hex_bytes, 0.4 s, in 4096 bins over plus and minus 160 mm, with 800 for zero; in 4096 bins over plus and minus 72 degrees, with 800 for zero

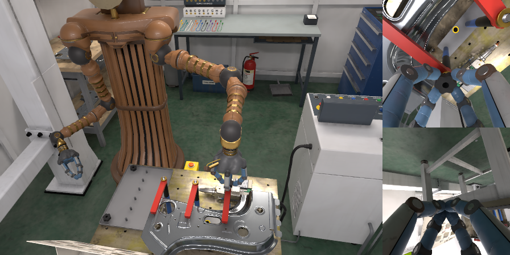R -767 1239 1143, 51 58 -64, 74 -67 -2, 6, tips 0 -14 178, 11 -2 179, 1 11 179, -11 -1 179. L 112 923 785, 0 100 0, -97 0 25, 34, tips 0 26 178, 28 0 179, -1 -27 179, -26 0 179. Base. Camera 1233, -3 62 79, 100 5 0

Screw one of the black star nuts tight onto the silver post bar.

800800800800800800FFF8008008008008008008008008008008008008017FE804803805C68E778007BD7CC7A58017B480686F7AE85A8077B2800800800
